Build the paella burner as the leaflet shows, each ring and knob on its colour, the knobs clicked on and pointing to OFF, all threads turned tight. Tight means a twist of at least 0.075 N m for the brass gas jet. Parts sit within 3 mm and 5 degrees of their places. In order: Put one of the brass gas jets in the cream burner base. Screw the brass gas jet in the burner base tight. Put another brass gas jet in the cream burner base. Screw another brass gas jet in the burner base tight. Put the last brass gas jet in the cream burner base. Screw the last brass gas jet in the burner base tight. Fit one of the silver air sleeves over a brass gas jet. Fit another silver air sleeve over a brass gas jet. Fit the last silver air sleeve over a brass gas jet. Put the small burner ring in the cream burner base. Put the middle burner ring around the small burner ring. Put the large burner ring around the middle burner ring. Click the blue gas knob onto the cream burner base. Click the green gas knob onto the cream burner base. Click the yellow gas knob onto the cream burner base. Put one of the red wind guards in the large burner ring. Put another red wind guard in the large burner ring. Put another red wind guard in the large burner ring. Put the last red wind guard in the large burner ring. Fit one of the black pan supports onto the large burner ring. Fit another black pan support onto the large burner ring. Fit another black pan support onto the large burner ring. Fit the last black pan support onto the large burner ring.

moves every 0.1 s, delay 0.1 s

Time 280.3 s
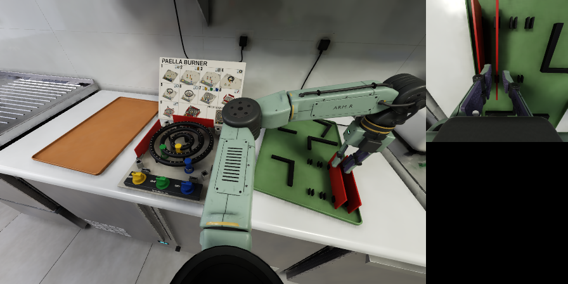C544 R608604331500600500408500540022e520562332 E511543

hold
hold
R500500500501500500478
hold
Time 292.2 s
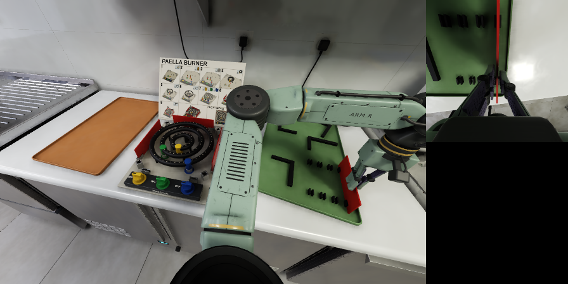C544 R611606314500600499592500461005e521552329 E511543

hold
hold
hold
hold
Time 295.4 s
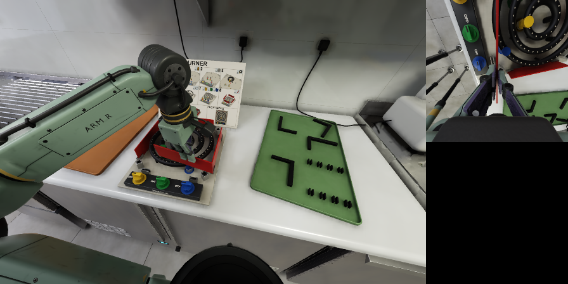C544 R481587327505599512535487593003e419554260 E511543

R469523503501489500500
R483521502501493501500
R494514501
R499507500
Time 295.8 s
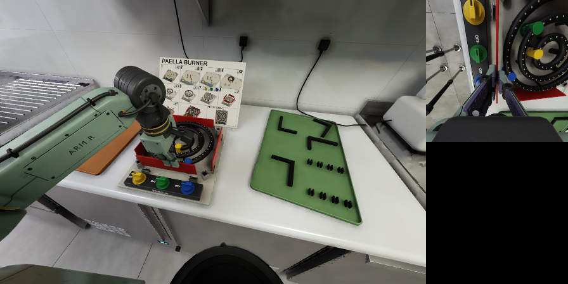C544 R470595328503599513521486597003e416561251 E511543

R500502500
hold
hold
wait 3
R499503500500500499500
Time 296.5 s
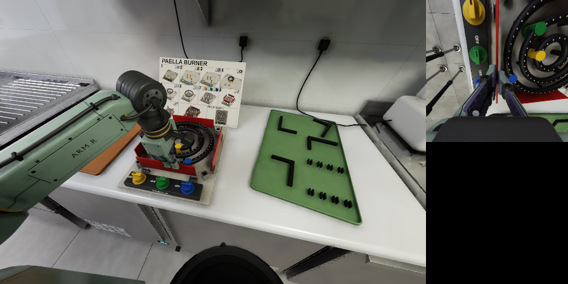C544 R470596328503599514521486597003e416561251 E511543

R498507499
R499508499
R500506499
R499503500
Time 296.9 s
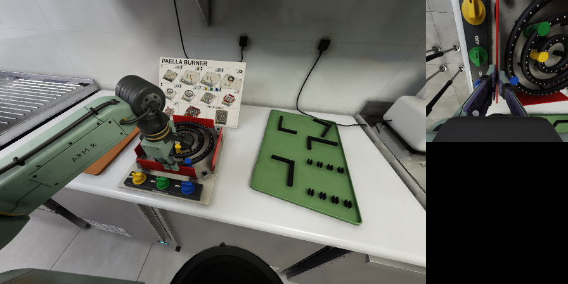C544 R469599328504599514521486597003e415563250 E511543

R499502499
R499502498
R499502497
R499502497
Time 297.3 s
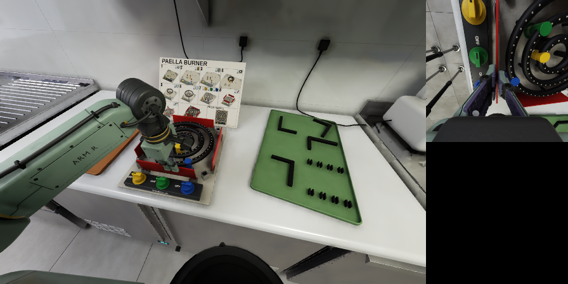C544 R469599328504599514521485597003e415564249 E511543

hold
R499500499498500500500
R498500501497500500500
R498501503496500501500
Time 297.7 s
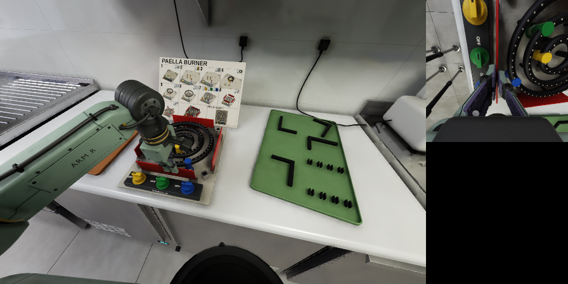C544 R469600327504599514522486597003e415565249 E511543

R500501503495500502500
R501503504494500502500
R502505504494500502500
R502505504495500501500
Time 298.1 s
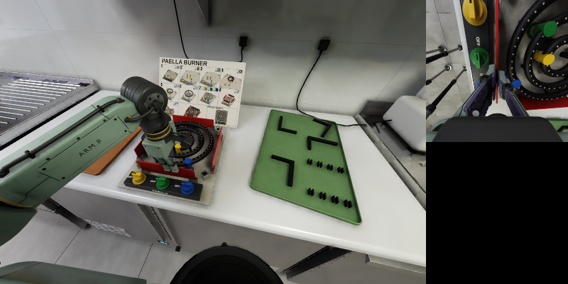C544 R469601328503600506522493597003e416562254 E511543

R502505503496500501500e503493510
R501504502
R500502501
R500501500500500500500
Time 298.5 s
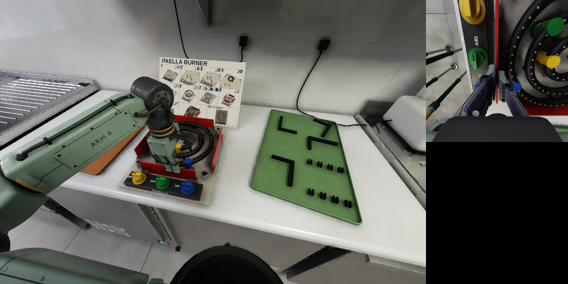C544 R469603330501600500522500598003e417560258 E511543

hold
hold
R500501500500500500510
R500501500500500500507
hold
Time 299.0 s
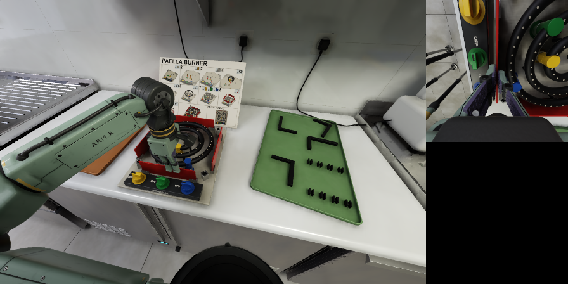C544 R469603330501600500522500598004e417560258 E511543

hold
hold
hold
R500495500
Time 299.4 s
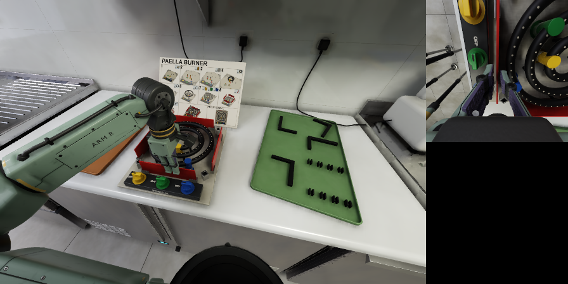C544 R469603330501600500522500598013e417560258 E511543

R500490500500500500507
R500484500
R500482500e504482497
R500483500e506477495
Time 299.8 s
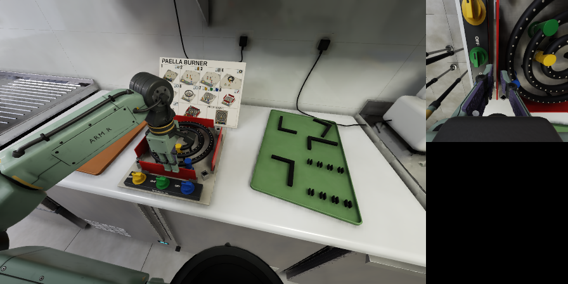C544 R469599330501600500522499598017e417559258 E511543

R500487500e505481495
R500493500e503490497
hold
hold
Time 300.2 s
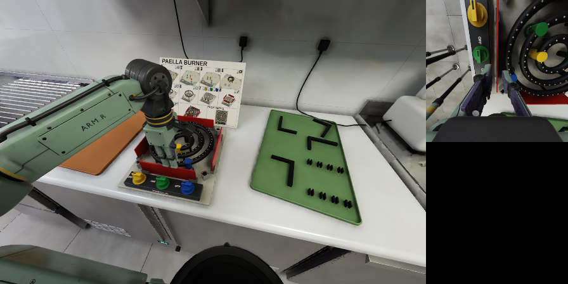C544 R469594330501600500522500598020e419551256 E511543

hold
B501499500
B503494500
B507487500
B511480500
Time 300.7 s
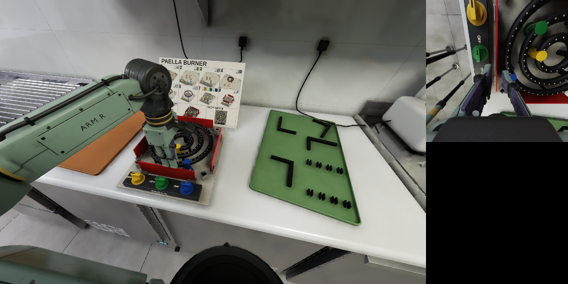C544 R470594330501600500522500598020e419551256 E511543

B515474500
B517469500
B520464500
B521461500
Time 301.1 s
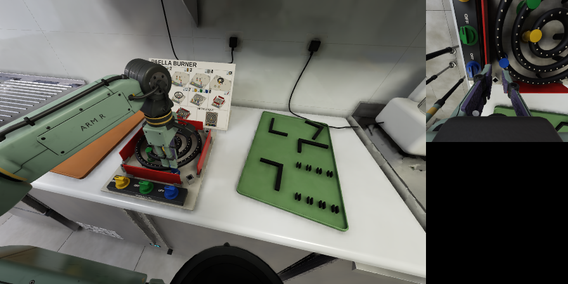C544 R469594330501600500522500598020e417551256 E511543

B523459500
B522460499
B522460499
B521462500
